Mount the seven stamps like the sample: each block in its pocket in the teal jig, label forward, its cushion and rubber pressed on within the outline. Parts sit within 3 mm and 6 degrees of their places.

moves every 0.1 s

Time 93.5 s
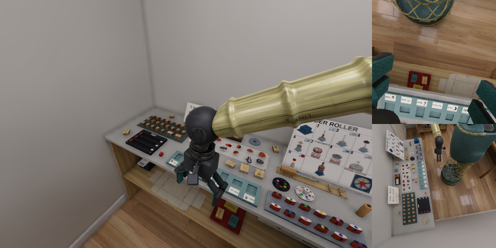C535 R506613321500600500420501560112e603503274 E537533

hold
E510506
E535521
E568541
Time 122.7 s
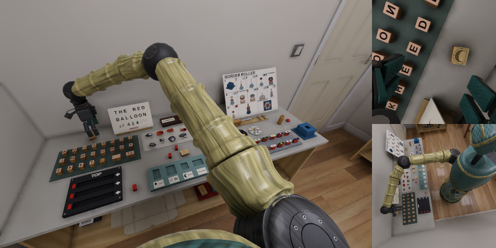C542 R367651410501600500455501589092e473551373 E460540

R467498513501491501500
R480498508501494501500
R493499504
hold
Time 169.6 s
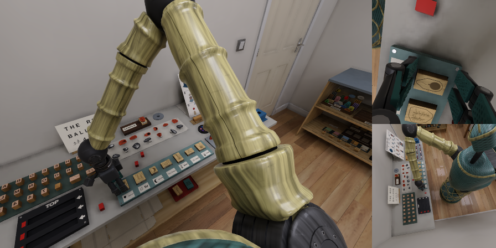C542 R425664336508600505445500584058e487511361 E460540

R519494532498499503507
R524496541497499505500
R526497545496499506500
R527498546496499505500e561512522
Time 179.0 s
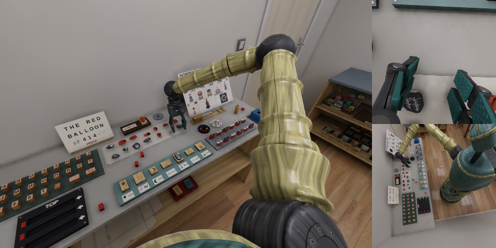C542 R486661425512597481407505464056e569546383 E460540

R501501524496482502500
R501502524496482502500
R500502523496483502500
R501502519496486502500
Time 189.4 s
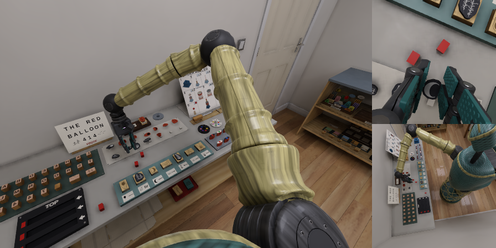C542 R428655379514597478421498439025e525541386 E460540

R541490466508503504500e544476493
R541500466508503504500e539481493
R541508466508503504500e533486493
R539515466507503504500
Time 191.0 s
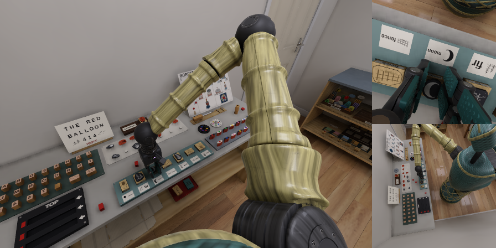C542 R460665352501600500416500445025e549532382 E460540

R500504500
hold
hold
R500501500499499499508
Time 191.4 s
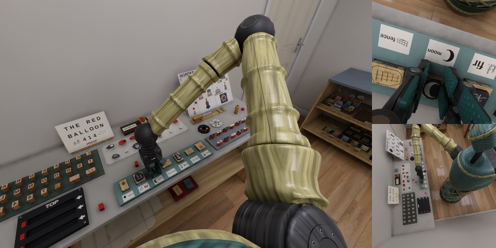C542 R459665352500600500416500445025e548533382 E460540

R500500500
R500500500500500500500
R500500500500500500510
R500500500500500500504
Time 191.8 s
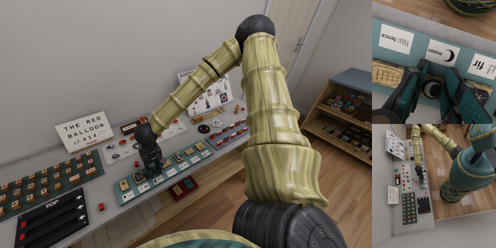C542 R460665352501600500417501445035e548533382 E460540

R499499500
R500494500
R499488502
R494483513499501498500
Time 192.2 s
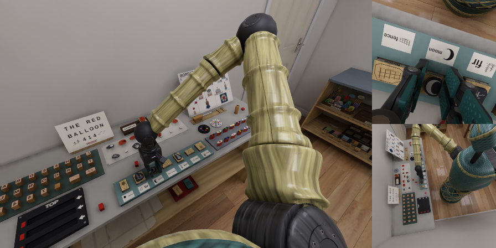C542 R459663353501600500417500445029e550531381 E460540

R489482527497501495532
R485481538496501494500
R483481544495501494500
R482485548495502493500
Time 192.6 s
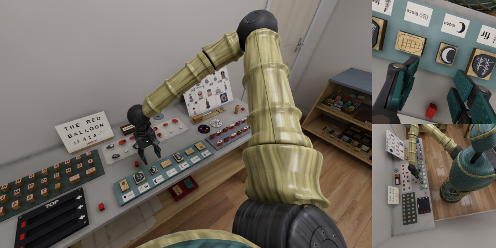C542 R454654368508599494416504446062e548530381 E460540

R482493549496502492500
R481502548496501492500
R481509548496501493500
R482515547496502493500
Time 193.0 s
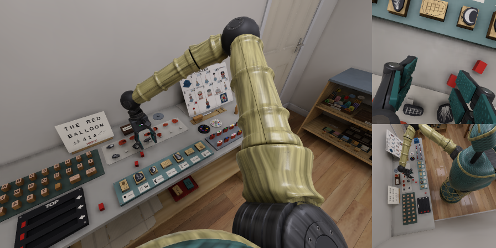C542 R446654390519597486415509448061e536535384 E460540

R483520545497502493500
R486519536498501495500
R490514524499500496500
R496507511500500498500
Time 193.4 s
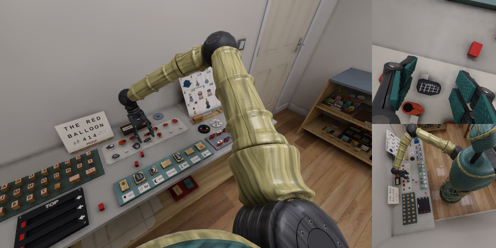C542 R440661405527594480415514449061e523545387 E460540

R499503503
hold
hold
R502508498500500499492
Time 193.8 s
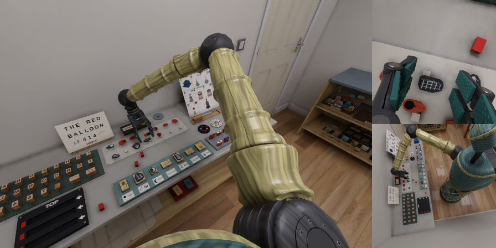C542 R440662406528594481415514449061e522545387 E460540

R504515496
R503514497499500499500
R502507498
R501503498
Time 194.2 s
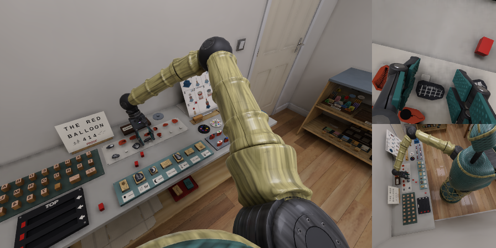C542 R441668405529593480416515449053e521548387 E460540

hold
hold
R500500500500500500483
hold
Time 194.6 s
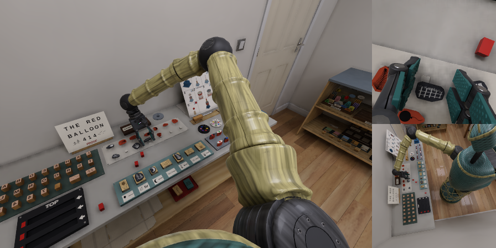C542 R441668405529594480416515449049e521548388 E460540

hold
hold
R500498499
R500489499
R501481497501500500504
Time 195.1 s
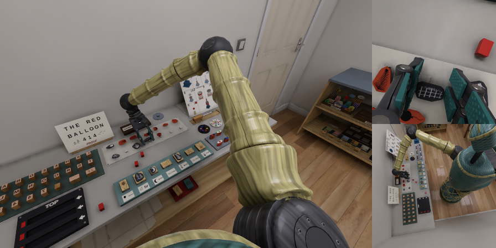C542 R441666405529594480416515449043e522547387 E460540

R509484487502500502500e517484497
R518491476503499505500e529483497
R524496467503499507500e538483496
R528497463504499507500e542485495
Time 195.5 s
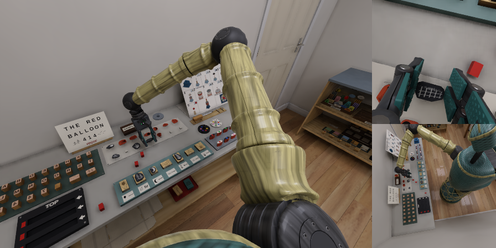C542 R448662396523596484415512448043e533540386 E460540

R529498461504499507500
R529499461504499507500
R529500461504499507500
R529500461504499507500
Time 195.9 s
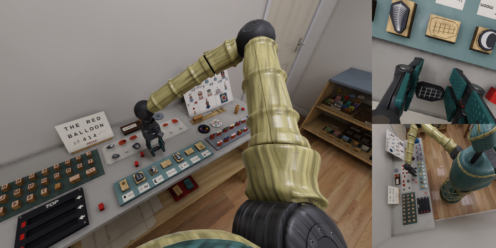C542 R461661379512599492415506448043e552535383 E460540

R529500462505498507500
R528501463505498507500
R523501469503499505500
R516502477502499503500
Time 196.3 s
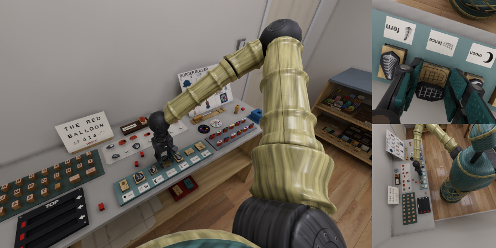C542 R472662363502600499416501446043e568535379 E460540

R507502489
R502500497500500500500
hold
hold
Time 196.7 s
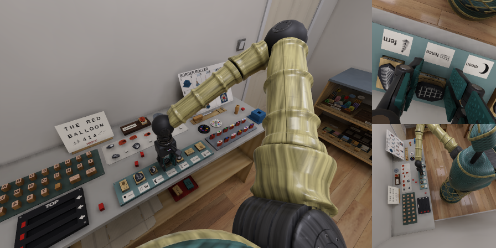C542 R475662360501600500416500445043e571535378 E460540

R499505500
R499509500
R500510500
R500508500
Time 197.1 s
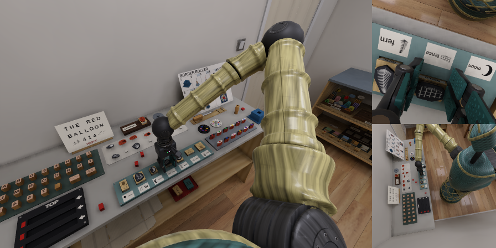C542 R475665360501600500416501445043e570536379 E460540

hold
R500503500
hold
R500503500
R500503500499500500508
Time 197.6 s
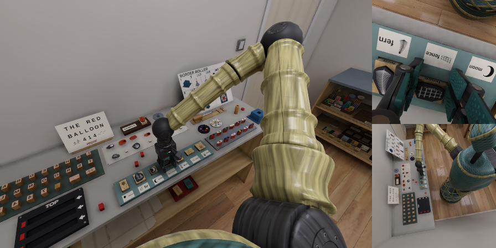C542 R474665361501600500416501445043e569537380 E460540

R500502500
R500501500
hold
R500500500500500500510
